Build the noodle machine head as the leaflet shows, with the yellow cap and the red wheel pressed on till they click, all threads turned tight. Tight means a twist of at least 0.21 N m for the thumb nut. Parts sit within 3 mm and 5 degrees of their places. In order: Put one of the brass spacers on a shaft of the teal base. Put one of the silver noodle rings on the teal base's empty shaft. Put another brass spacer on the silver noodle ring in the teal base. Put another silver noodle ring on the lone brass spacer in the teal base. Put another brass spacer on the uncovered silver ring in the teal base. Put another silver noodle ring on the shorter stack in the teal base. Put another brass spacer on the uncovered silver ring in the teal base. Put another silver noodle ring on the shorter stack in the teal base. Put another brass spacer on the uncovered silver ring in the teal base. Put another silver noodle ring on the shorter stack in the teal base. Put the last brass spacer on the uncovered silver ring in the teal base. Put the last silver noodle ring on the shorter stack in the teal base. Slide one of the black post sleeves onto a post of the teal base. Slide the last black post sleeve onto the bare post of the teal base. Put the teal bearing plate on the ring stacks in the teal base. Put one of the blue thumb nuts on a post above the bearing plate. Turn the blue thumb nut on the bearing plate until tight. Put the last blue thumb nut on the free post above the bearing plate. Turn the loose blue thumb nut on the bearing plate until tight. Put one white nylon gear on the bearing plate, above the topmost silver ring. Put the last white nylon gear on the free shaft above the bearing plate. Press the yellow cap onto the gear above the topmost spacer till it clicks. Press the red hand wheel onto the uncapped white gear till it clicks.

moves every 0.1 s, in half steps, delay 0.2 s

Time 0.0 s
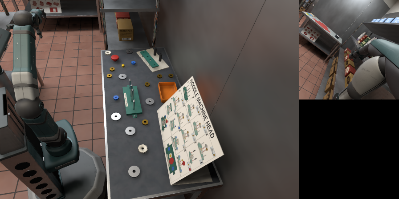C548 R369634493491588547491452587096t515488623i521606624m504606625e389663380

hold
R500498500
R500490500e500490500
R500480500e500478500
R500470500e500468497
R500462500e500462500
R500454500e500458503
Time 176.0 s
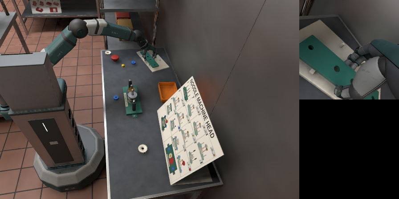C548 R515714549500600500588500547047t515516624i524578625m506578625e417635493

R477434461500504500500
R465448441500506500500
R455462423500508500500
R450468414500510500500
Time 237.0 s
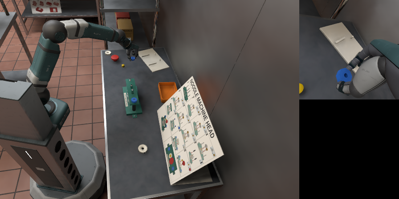C548 R487699523500600500576499565014t515526624i515566625m507544563e405616449

R498470391498516501500
R501470391498518501500
R500468389498518501500
R501468391498518501500
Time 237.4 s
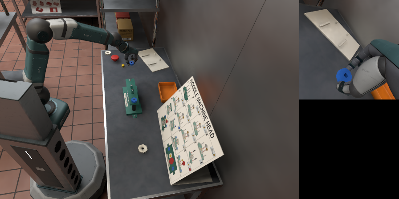C548 R486692501500600501583499555014t515526624i515566625m507545563e396609437

R501470391498520501500
R502476401498518501500
R503488421498514501500
R503506445498510501500
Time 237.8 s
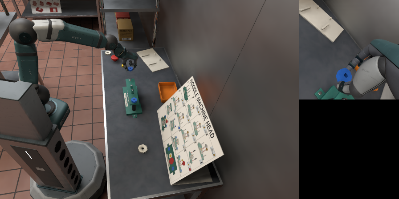C548 R485685478500600501591500542014t515526624i515566625m507545563e386605427

R502528469
R501538486500502500500
R502522496
hold
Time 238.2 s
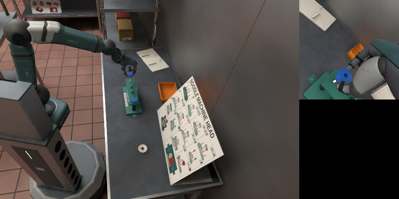C548 R485688469500600500593500536014t515526624i515566625m507545563e383605424

hold
R502500499
hold
hold
hold
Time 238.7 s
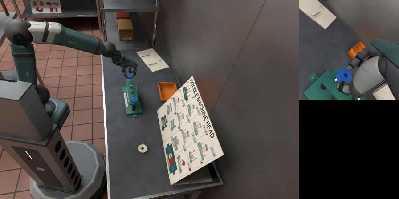C548 R486690468500600500593500536014t515526624i515566625m507545563e384605425

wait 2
R500502500
R501504502
R503508503
R501508502
R500508500
R500508500
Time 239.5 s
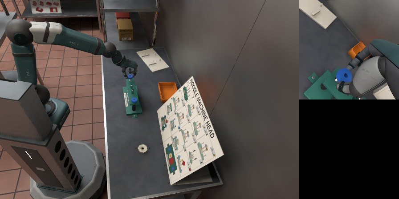C548 R486691469500600500593500536014t515526624i515566625m507545563e384605425

R500508500
R500508500
R500508500
R500508500
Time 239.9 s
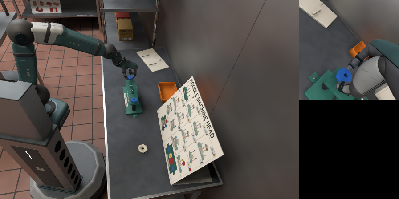C548 R486693469500600500593500536014t515526624i515566625m507545563e385605425

R500508500
R500508500
R500508500
hold
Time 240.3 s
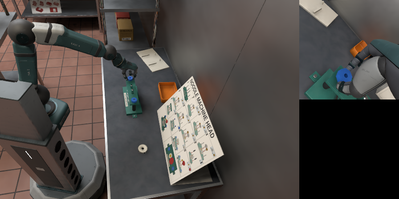C548 R486694469500600500593500536014t515526624i515565625m507545563e386605425

R500500500
hold
hold
hold
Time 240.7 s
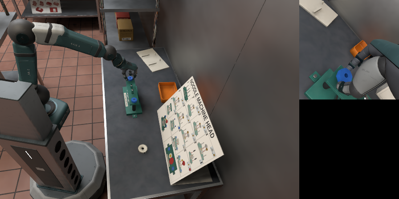C548 R486694469500600500593500536014t515526624i515565625m507545563e386605425

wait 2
R500498500
Rt500508499i501492498
R500498500t500503500i500497500
Rt500499500i500501500
Rt500497500i500503500
Rt500495500i500505500
Rt500494500i500508500m500499505
Rt500497500i500505500m500499506
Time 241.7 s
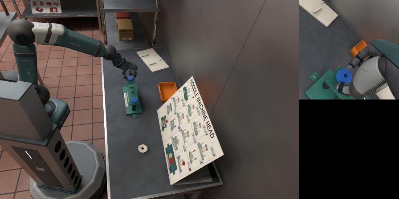C548 R486694469500600500593500536018t515523624i515568626m507545563e386605425

Rm499500507
R499500498m499500506
R489498494m500500505
R480498489500500500500
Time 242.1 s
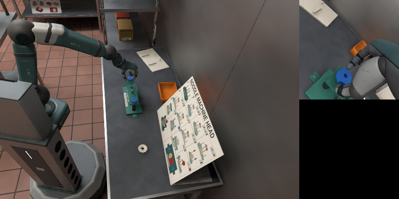C548 R486694469500600500593500536025t515519624i515574626m506544570e386605425

R486498483500502500500m500500502
R496500480500504500500
R497500479500504500500
R493500480498504501500i500495499
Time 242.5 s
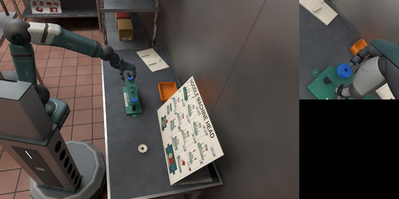C548 R483694466500600500594500535027t515519624i515578626m506544574e382605424

R487500482i501494499
R485500486500502500500i501494499
R482498492
R479500497
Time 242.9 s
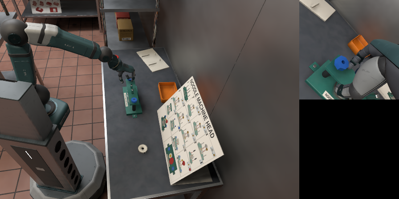C548 R482694462500600500594500533025t515519624i515576625m506544574e380604423

R479500503500498500500
R481500509500496500500
R483500514498494501500
R487500519498494501500
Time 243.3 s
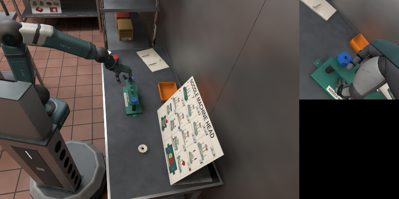C548 R478694461500600500594499533024t515519624i515572625m506544574e376604422

R492502525500494500500i501501501
R497502527500494500500i501503501
R501502528500494500500i500505501
R506502529500494500500i500507501
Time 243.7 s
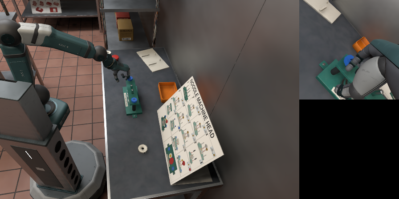C548 R475694465500600500593500537022t515519624i516568625m506543574e375604421

R512502526i499508501
R518500524501498502500i499509501
R526500517i499509501
R532500509500500500500i499507501
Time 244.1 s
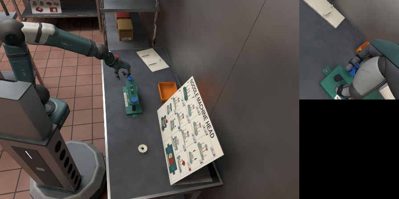C548 R476694470500600500592500540023t515519624i516570625m506544574e377604422

R530500495500504500500i499500500
R525500483500506500500i500497499
R513500478500506500500
R499500477i500498500
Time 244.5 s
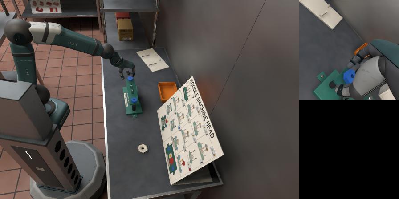C548 R483694471500600500592500539026t515519624i515577626m506544574e383605425

R496498477499504498500
R499500474500506500500i500496500
R498500476500506500500
R495500478500504500500i500493499
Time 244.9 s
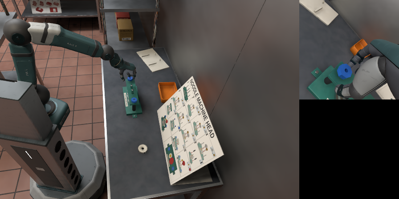C548 R483694466500600500594500535027t515519624i515579626m506544574e382605424

R489500481i500493499
R484500485500502500500i500493499
R481500490
R479500497500498500500i500496500
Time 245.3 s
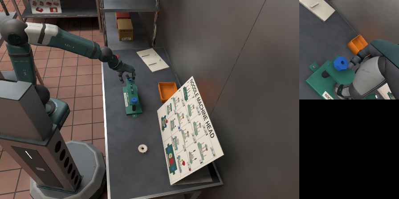C548 R482694462500600500594500533025t515519624i515576625m506544574e380604423

R480500504i500500501
R481500509500496500500
R483500514498494501500i501500500
R487500519498494501500
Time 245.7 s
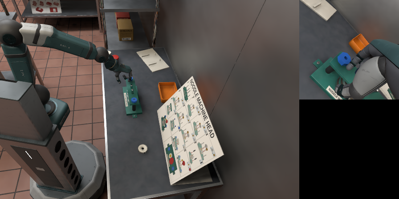C548 R478694461500600500594500533024t515519624i514573626m506543574e376604422

R494502524500494500500
R497502527500494500500i501503500
R501502528i501505500
R506502529500496500500i501507501
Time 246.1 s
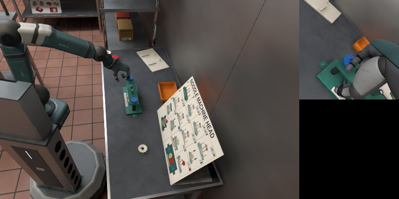C548 R475694465500600500593500537022t515519624i515569625m506543574e375604421

R512500526500496500500i500509501
R515500524500496500500i499509501
R512500516i499509501
hold
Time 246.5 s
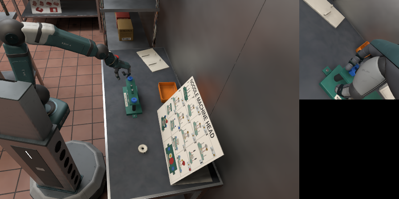C548 R476694470500600500592500540023t515519624i517571625m506544574e377604422

Ri499499500
Ri499496500
R503502500
R515500503
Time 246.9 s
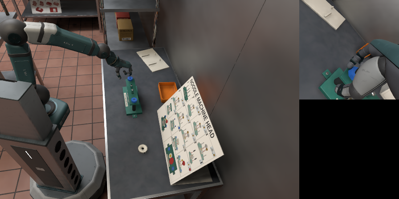C548 R477694471500600500591500541026t515519624i515577626m506544574e379604423

R527500503500502500500
R532500494500504500500
R525500483500506500500
R510500478500506500500
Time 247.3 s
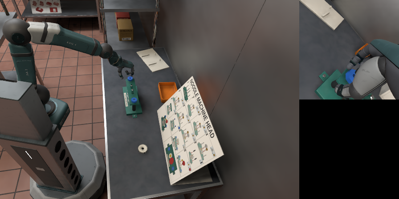C548 R481694472500600500592500540025t515519624i515575626m506544574e382605424

R499500477500506500500
R498500476
R499500474500504500500i500496499
R498500476500506500500
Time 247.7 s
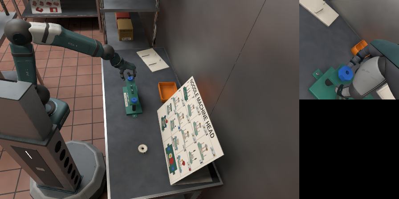C548 R483694467500600500593500536026t515519624i515578626m506544574e383605424

R493500477i500494499
R489500481500502500500i501494499
R484500485500502500500
R482498492i501496500
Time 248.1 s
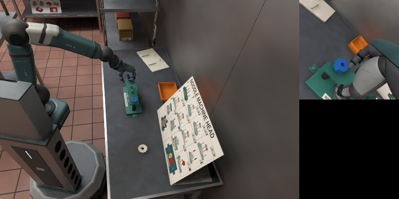C548 R483694463500600500594500533026t515519624i514576625m506544574e381605423

R479500497
R479500503500496500500
R479500510
R483500514498496501500
